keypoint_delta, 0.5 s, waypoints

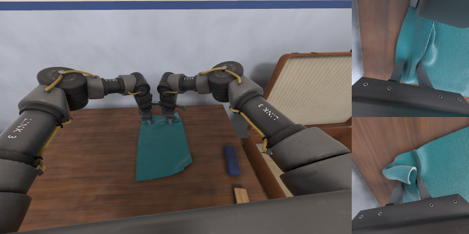R -35 571 481, -1 99 13, 4 13 -99, 34. L -162 571 475, 0 99 12, 4 12 -99, 34. Base. Head -6 49. Camera 710, 0 75 66, 100 0 0

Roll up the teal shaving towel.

R500501501500500499500501509 L500501501500501510500500500 B500500500
